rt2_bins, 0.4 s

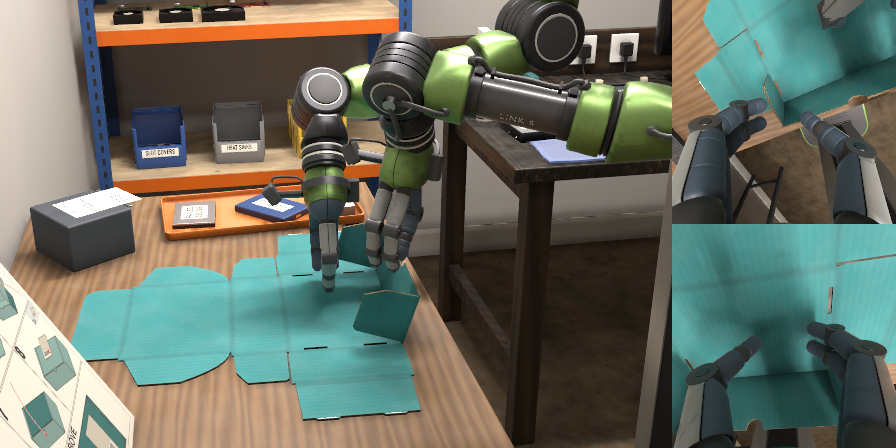R 444 -54 36, 0 1 -100, 0 -100 -1, 49, tips 0 -34 146, 12 33 146, -12 33 147. L 368 77 117, 16 11 -98, -48 -86 -18, 37, tips 0 27 145, 12 -27 146, -12 -27 146. Base. Camera 513 1135 596, -6 -92 -38, -100 8 -2

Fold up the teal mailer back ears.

0 176 78 139 162 127 132 195 128 133 127 128 124 128 128 124 128 166 157 127 100 145 171 204 128 125 129 128 131 128 128 132 128 128 128 128
